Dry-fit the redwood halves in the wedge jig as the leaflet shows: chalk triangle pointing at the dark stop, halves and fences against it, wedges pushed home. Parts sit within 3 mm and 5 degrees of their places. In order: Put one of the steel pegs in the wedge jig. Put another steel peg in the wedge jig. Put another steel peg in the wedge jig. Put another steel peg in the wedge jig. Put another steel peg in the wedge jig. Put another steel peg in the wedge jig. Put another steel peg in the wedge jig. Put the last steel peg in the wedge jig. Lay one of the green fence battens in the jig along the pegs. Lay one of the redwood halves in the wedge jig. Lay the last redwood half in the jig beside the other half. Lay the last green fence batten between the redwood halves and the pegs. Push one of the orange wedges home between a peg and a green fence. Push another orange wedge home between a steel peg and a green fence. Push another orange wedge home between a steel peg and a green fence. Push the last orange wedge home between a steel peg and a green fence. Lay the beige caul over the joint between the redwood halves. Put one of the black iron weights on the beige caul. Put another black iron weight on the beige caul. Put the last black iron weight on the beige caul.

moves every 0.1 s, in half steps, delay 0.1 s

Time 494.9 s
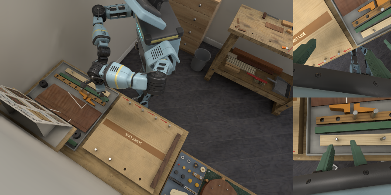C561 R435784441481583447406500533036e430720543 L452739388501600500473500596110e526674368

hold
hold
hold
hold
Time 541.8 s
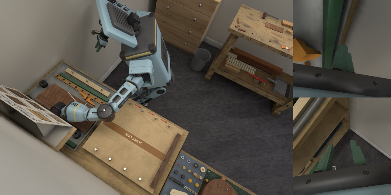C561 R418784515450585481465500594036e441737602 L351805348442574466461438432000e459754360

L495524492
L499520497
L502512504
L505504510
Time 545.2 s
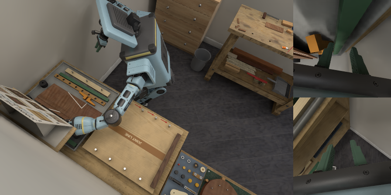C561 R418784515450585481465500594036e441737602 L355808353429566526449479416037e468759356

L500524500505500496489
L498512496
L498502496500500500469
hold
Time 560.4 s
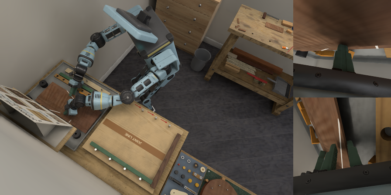C561 R382805415461564434532576556024e422768526 L377808378435575489526509404000e489768398

R497472482482500510500 L502510501513500501500
R500478478483500508489 L504510498510500499500
R501490487490500505500 L504512498506500499500
R501504498496500502480
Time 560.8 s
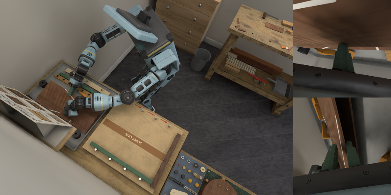C561 R382800412458554427527584547013e422770527 L377807378433574494526516405000e489768397

hold
L501510503
L503484502488500492500
L512456500479498489500
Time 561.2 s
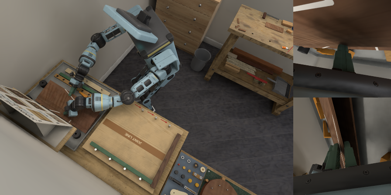C561 R382800412457553426526585545012e422771528 L378806378435576492527512404000e489767397

L546444491481492488500
L587460482492486486500
R502506501 L613478475501480484500
R502504501 L620486475505478484500
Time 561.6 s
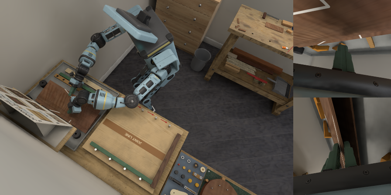C561 R382800412457552426526585545011e422771528 L394797375444580480536502407000e500767386

R499486497 L625490475510476485500
R495464492 L628490475510476485500
R495444490e492458486 L626490474506478487500
R496434491503500499500e492456490 L625490475505478489500
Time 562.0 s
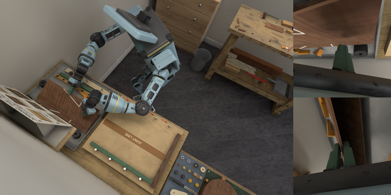C561 R381793410457553426526585545007e421766526 L421794369456586475552502415000e519767375

R510424511499496502500e482462517 L626488474505476492500
R525420532499490502500 L623488474503476495500
R531438541503484499500 L603490480500480496500
R534472536510480495500 L578492486499486497500
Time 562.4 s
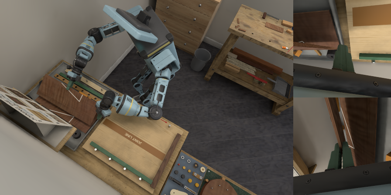C561 R385778415462553424522585548005e417759533 L447791364464588469566501425000e539765368

R529488533514478492500 L564496486501488498500
R531490534516478494500 L565494484500488500500
R545488548517470492500 L586490481497484501500
R559488564516460489500 L608486479498480503500
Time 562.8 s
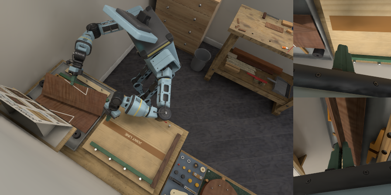C561 R395776426484566427515575564005e414754540 L466789360468588464575500433000e554761366

R562488566502456489500 L612484484504482509500
R561490560485456490500 L601482493511488512500
R555496554470460491500 L562482518526500519500
R548496547460466491500 L514482545544516528540
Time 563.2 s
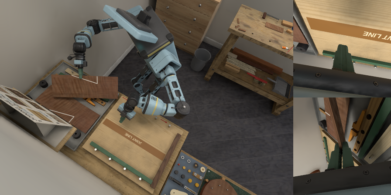C561 R407774437510559420501580559005e413760556 L483785360461587470578514439000e581743370

R542496541456470491500 L478480560552524533540
R538496536453472492500e527576555 L460478562552528533540
R531498529459478493500 L459482552544526528540
R521498523470486495500 L466486538534520521540
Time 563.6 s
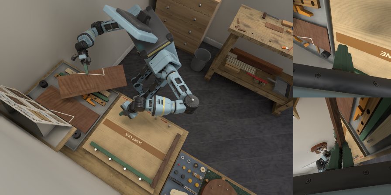C561 R415773446530530410497595530005e418776568 L477781373440579511559553439008e587737372

R519496519474488496500 L474490533529516518535
R517498518476488497500 L476492534528516516500
R520498520473486494500 L468490546533522519500
R524496525468482494500 L457486560544528523500
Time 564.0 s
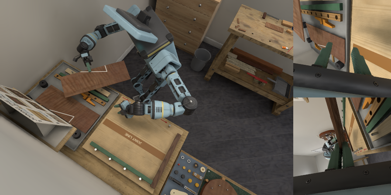C561 R419772450540511409497599511005e424787570 L471778381433565537542573446043e584741371

R518498521474488496500 L451484569552532526500
R506498509488496497500 L451486573553536524500
L453488574553538522500
L453488574553538522500e412588496
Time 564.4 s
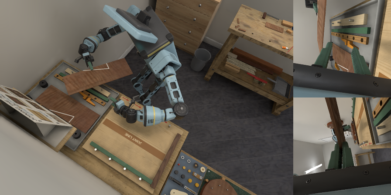C561 R421772453545500411499600499005e428793569 L460776397439531573516595473043e570757367

L458490566548534518500
L467492552538528515500
L480494532524516511500
hold
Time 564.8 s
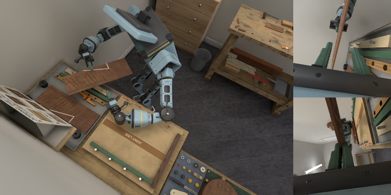C561 R421772453545500411499600500005e428793569 L452774408454500589501600500043e554772369

L501500503
hold
hold
R500500500
hold
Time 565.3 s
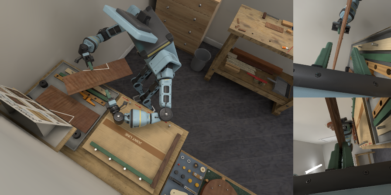C561 R421772453545500411499600500005e428793569 L452774408454500589501600501043e554772369

R504500500
hold
hold
L488500523500502500500
L473500547
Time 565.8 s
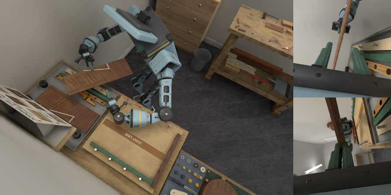C561 R422772453545500411499600500005e428793570 L452774409454500589501600500043e553772370

L464500560500502500500
L467500559500502500500
L474500552
L479500544
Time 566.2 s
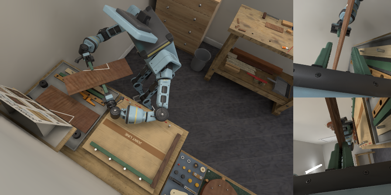C561 R422772453545500411499600500005e428793570 L445774422456500590501600501043e546776371

L481500540
L482500536
L489500521
L496500507
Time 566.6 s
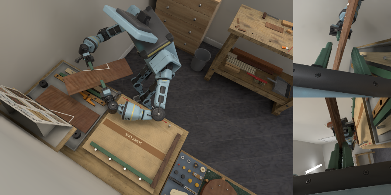C561 R422772453545500411499600500005e428793570 L441774430456500590501600501043e542778372

L500500500
L500500500500500500470
hold
hold
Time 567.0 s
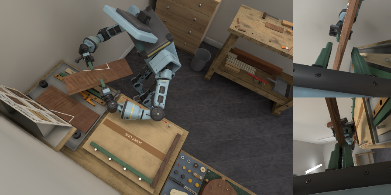C561 R422772453545500411499600500005e428793570 L441774430455500590501600501028e541778372

hold
hold
hold
L500500500500500500486
hold
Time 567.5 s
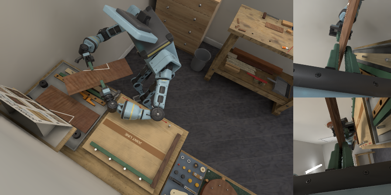C561 R422772453545500411499600500005e428793570 L441774430455500590501600501012e541778372

hold
hold
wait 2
R500500500500500500526
hold
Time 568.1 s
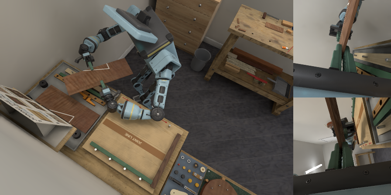C561 R422772453545500411499600500013e428793570 L441774430455500590501600501005e541778372

hold
hold
R492500516
R478500543e500492533
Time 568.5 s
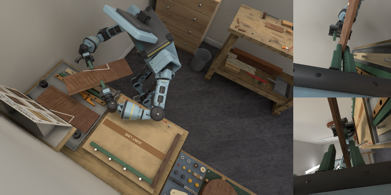C561 R422772453545500411499600500031e428793571 L441774430455500590501600500005e541778372

R470502562503500502500e498484548 L506498490
R471504564509500508500e497478550 L518498469
R479506551514500516500e492470542 L518500464
R491510530519500522500e484462533 L510500480
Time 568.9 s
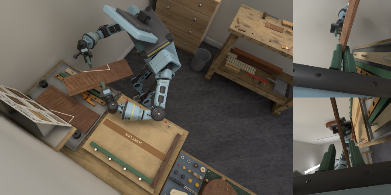C561 R416773466545506411495600504031e427788581 L443774426455500590501600500005e545776372

R499514516524500525500
R502512511526502526500
R504510509526502526500
R505512508526500526500
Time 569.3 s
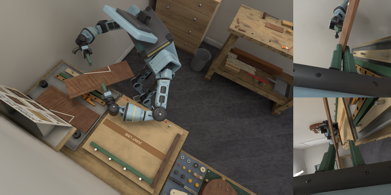C561 R415776470541530414477595522031e423779585 L444774424455500590501600500005e545776371

R503512507525500528500
R503512507523502527500
R505512508523502527500
R504510509523502527500e485460498
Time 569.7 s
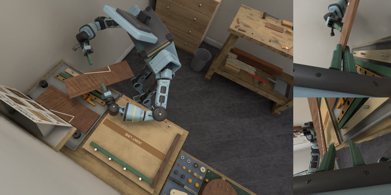C561 R416779471530555422456580541031e420772585 L444774425455500590501600500005e545777371

R502510508523502527500
R502510508522502528500
R504510509522502528500
R504508509522502528500
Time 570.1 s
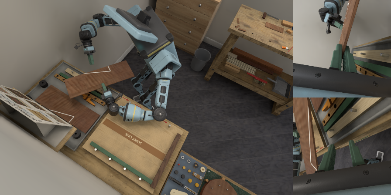C561 R417781473517571432444564552031e417765583 L444774424455500590501600500005e545776371

R502508508521502530500
R502508508520502532500
R504508509518502531500
R504508509518502531500
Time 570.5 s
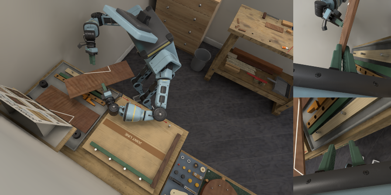C561 R417783475498583444432540562031e415760579 L444774424455500590501600500005e545776371

R502506511517502532500
R504506509516502531500
R504506509516502531500
R501504510516502531500
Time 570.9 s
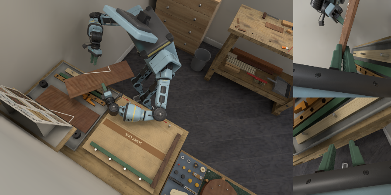C561 R418784477476586454427515566031e413757574 L444774425455500590501600500005e545776371

R502502508511502524500
R501500503505502510500
hold
hold
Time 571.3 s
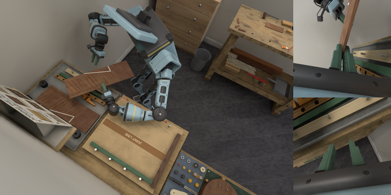C561 R418784478464584460427500568031e412755571 L444774424455500590501600500005e545776371

hold
B500499502
B500496509
B499492520
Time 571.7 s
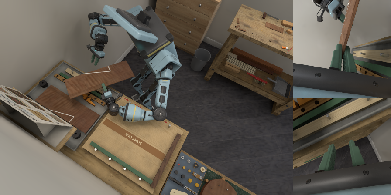C561 R418784478464585460426500567031e411755570 L444774424454500589501600500005e546776372

B499488530
R501500503 B498484540
B498480548
B498477556
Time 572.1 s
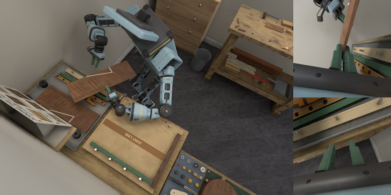C561 R420784470469585456419500558031e403755562 L453774420444500583501600501005e560776381

B498475563
B498472569
B498470573
B498469577
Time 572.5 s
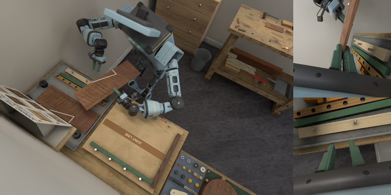C561 R426784459479585451408500540031e390755544 L468774416428500570501600501005e581776399

B499468579
B499468579
B498469578
B498470575
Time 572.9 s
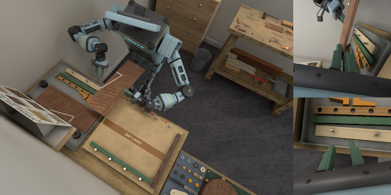C561 R435785446492585447401501517031e380755520 L486774415414500550501600501005e600776426

B498471571
B498473566
B498476560
B498479552
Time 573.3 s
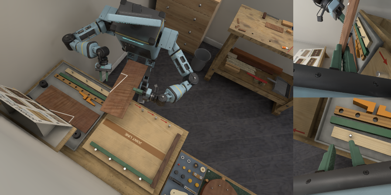C561 R446784438503585447400501496031e376755499 L502774418405500532501600501005e611776452

B498482544
B499486535
B499490526
B499494516
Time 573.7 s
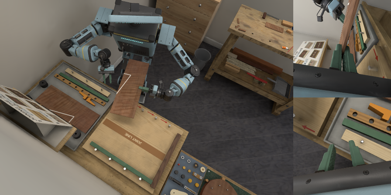C561 R452784434509585447401501485031e376755487 L510774421402500521501600501005e615776467

hold
hold
hold
hold
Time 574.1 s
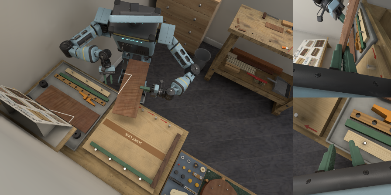C561 R453784434509585447401500484031e376755486 L511774421402500520501600501005e615776468

hold
L502502482504488483500
L503506462507476467500
L507506448507470455500
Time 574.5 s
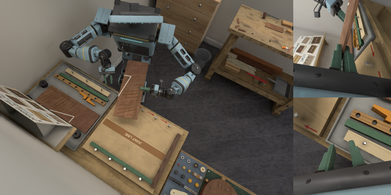C561 R453784434509585447401500484031e376755486 L511775417401513511513599505005e617771467

L509510442509466449500
L512508437510462447500
L516506434511460450500
L517506428508456453500
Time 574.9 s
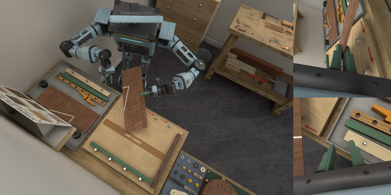C561 R453784434509585447401500484031e376755486 L514777403415550487548586520005e617755462

L519506422504452460500
L516502430501456477500
L512500441496462491500
L509502449493468496500
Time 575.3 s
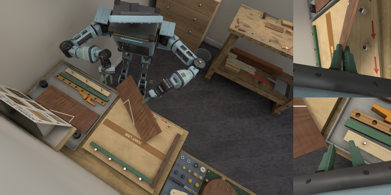C561 R453785434509585447401500484031e376755486 L517778388435567463555574539005e613748456

L511504450492470497500
L508502450491470504500
L507500452489470510500
L508502453485472512500
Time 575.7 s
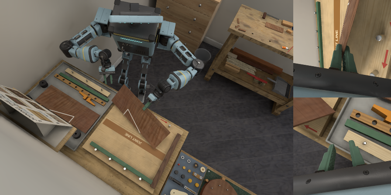C561 R453784434509585447401500484031e376755486 L519779377445563444543578545005e610748454

L508502453484472514500
L510500452484470514500e488518492
L511500450484470514500
L507498467487482509500
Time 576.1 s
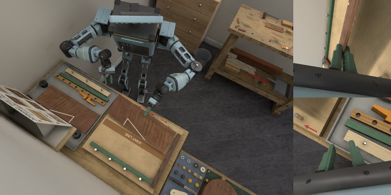C561 R453785434509585447401500484031e376756486 L521779366455550426525587543005e608753453

L502498489495494504500
hold
hold
L501530498
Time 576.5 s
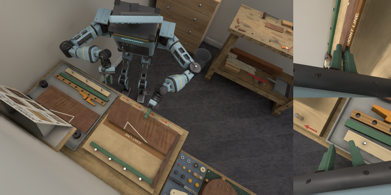C561 R453784434509584447401500484031e376756486 L522779365456548424523588542005e607754453

L501556498
L501558498
L504540498
L507530497e501506503
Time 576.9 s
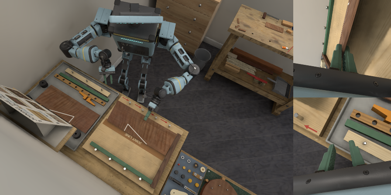C561 R453784434509585447401500484031e376756486 L522791364456548424523588542005e607760454

L507520497500502500517e502498501
L505508496
L503504499
hold
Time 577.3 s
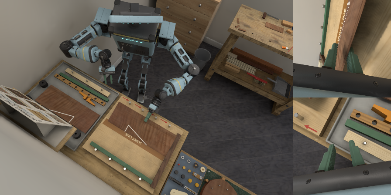C561 R453785434509585447401500484031e376755486 L523793363455548424523588542022e607760454

L502502501501500498500
L506522509513500491500
L511542516527500484500
L510550518531500482500
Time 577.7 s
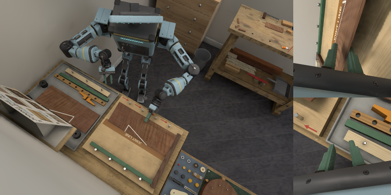C561 R453784434509585447401500484031e376755486 L525798365459558430529582550022e606758453

L509544515528500482500
L510534518526500486500
L511522519521500490500
L511512519516500489500
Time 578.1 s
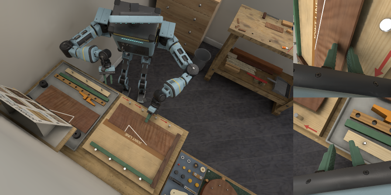C561 R453784434509585447401500484031e376755486 L527806369466574442537567564022e604756451

L510504518514500490500
L507502512
L502500504503500499500
hold
